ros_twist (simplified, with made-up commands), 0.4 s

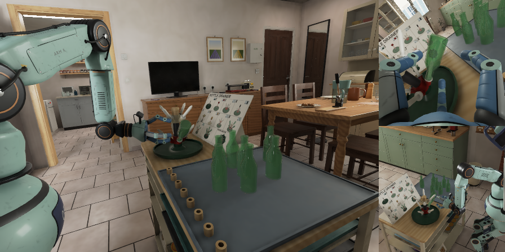R 464 135 139, 84 -52 -14, -37 -36 -86, 84, tips 0 -51 147, 43 25 147, -43 25 147. Base. Camera 70 -529 344, 59 77 -23, 78 -62 -6

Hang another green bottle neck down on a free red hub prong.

twist: {linear: {x: -0.034, y: -0.089, z: 0.061}, angular: {x: 0.65, y: 0.34, z: -0.13}}
gripper: {position: 0.085}
thumb: {thumb_x: 0.000, thumb_y: 0.000, thumb_z: 0.000}
index: {index_x: 0.000, index_y: 0.000, index_z: 0.000}
middle: {middle_x: 0.000, middle_y: 0.000, middle_z: 0.000}
cmd_vel: {linear: {x: 0.000, y: 0.000}, angular: {z: 0.000}}
